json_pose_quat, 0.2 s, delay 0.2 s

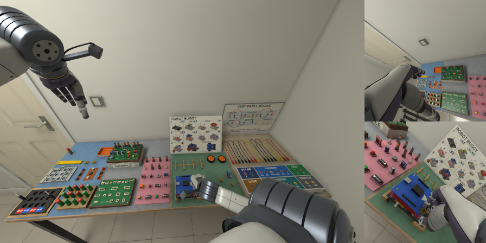R 345 -314 92, -1 -1 -100, 91 -41 0, 10, tips 14 28 124, 16 62 125, 7 44 69, -9 40 61, -21 40 54. L 613 -8 589, 0 0 -100, -100 0 0, 96, tips 15 12 123, 21 -106 124, 4 -106 125, -13 -107 122, -28 -104 102. Base. Camera 119 -54 788, 65 -50 -57, -61 -80 0
{"right": {"position": [0.345, -0.314, 0.092], "rotation": [0.000, 0.839, 0.543, -0.004], "gripper": 0.010, "thumb": [0.014, 0.028, 0.124], "index": [0.016, 0.062, 0.125], "middle": [0.007, 0.044, 0.069], "ring": [-0.009, 0.040, 0.061], "little": [-0.021, 0.040, 0.054]}, "left": {"position": [0.613, -0.008, 0.589], "rotation": [0.000, 0.707, -0.707, 0.000], "gripper": 0.096, "thumb": [0.015, 0.012, 0.123], "index": [0.021, -0.106, 0.124], "middle": [0.004, -0.106, 0.125], "ring": [-0.013, -0.107, 0.122], "little": [-0.028, -0.104, 0.102]}, "base": [0.000, 0.000, 0.000]}

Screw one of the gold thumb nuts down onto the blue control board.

{"right": {"position": [0.345, -0.312, 0.092], "rotation": [-0.003, 0.563, 0.826, -0.001], "gripper": 0.005, "thumb": [0.015, 0.033, 0.124], "index": [0.015, 0.064, 0.125], "middle": [0.007, 0.044, 0.075], "ring": [-0.010, 0.040, 0.067], "little": [-0.021, 0.039, 0.059]}}
